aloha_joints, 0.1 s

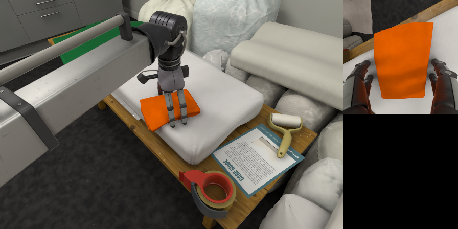R joints -60 210 214 0 -90 -51, 501 784 113, 0 0 -100, -36 93 1, 126, tips 18 -74 147, 18 74 146, -18 74 147, -18 -74 147. Torso joints 649. Camera 556 306 564, -8 69 -72, 100 8 -3
[-1.048, 0.210, 0.214, 0.004, -1.568, -0.889, 1.00, 0.018, -0.074, 0.147, 0.018, 0.074, 0.146, -0.018, 0.074, 0.147, -0.018, -0.074, 0.147, 0.649]

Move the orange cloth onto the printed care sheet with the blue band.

[-1.048, 0.210, 0.214, 0.003, -1.569, -0.888, 1.00, 0.018, -0.072, 0.147, 0.018, 0.071, 0.147, -0.018, 0.072, 0.147, -0.018, -0.072, 0.147, 0.649]
